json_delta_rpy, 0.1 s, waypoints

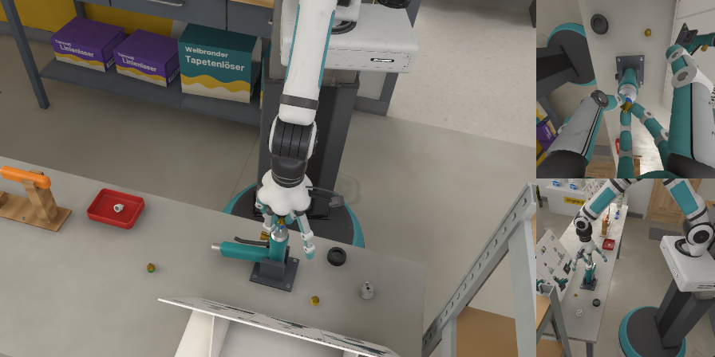R 555 -100 996, -9 1 -100, 31 -95 -3, 13, tips 0 -14 147, 89 -29 145, 9 13 147, -9 12 146, -90 -29 145. Base. Camera 1163 -165 1779, -68 3 -73, -1 100 6

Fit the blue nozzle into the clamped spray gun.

{"arm": {"position": {"x": 0.2, "y": -0.4, "z": -7.8}, "rotation": {"roll": 0.1, "pitch": -0.1, "yaw": -0.1}, "grip": 0.00, "thumb": {"thumb_x": 0.0, "thumb_y": 8.8, "thumb_z": -4.9}, "index": {"index_x": 0.6, "index_y": -0.4, "index_z": 0.3}, "middle": {"middle_x": -4.2, "middle_y": -7.0, "middle_z": -4.0}, "ring": {"ring_x": 3.5, "ring_y": -5.2, "ring_z": -3.1}, "little": {"little_x": -0.6, "little_y": -0.1, "little_z": -0.3}}, "base": {"forward": -0.1, "left": 0.3, "turn_left": 0.0}}
